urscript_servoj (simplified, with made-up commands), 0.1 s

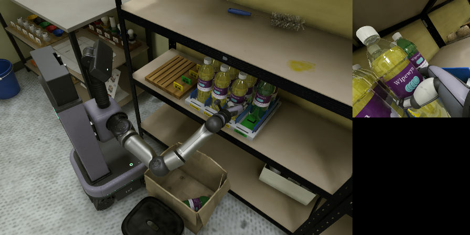R joints 101 88 105 88 109 30 -108, 558 -409 718, 69 72 -3, 72 -69 0, 56, tips 12 6 105, 17 75 105, 3 76 105, -11 76 102. Torso joints 197. Base. Camera -167 -947 1521, 39 55 -74, 82 -58 0
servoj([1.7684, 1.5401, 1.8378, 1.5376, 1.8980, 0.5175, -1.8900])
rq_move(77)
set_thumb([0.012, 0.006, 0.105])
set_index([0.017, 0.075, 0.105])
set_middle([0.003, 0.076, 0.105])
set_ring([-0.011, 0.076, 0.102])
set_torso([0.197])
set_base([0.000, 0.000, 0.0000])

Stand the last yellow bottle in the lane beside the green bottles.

servoj([1.7669, 1.5435, 1.8348, 1.5438, 1.8993, 0.5146, -1.8883])
rq_move(88)
set_thumb([0.012, 0.005, 0.105])
set_index([0.017, 0.076, 0.105])
set_middle([0.003, 0.077, 0.105])
set_ring([-0.011, 0.077, 0.102])
set_base([0.000, 0.000, -0.0004])
